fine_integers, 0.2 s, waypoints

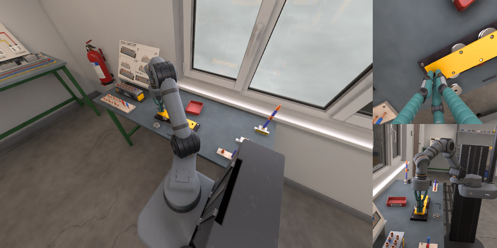R 479 -378 56, 0 0 -100, -96 -27 0, 8. Base. Head -59 49. Camera -20 102 669, 34 -56 -75, -86 -51 0
47862,-37762,5585,25029,-18978,84,840,0,0,0,-10311,8545

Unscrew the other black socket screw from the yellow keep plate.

47886,-37803,5582,25434,-18435,189,48,1,0,0,-10307,8545
